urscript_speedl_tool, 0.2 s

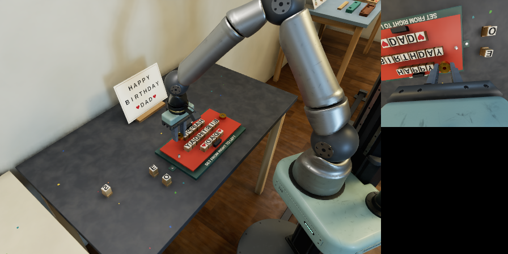R -41 710 731, 0 100 0, -69 0 -72, 27. Base. Camera 786, 0 68 74, 100 0 0

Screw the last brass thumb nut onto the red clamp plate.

speedl(in_tool([0.091, 0.111, 0.038, -0.02, 0.01, -1.68]), a=5)
rq_move(254)
set_base([0.000, 0.000, 0.00])
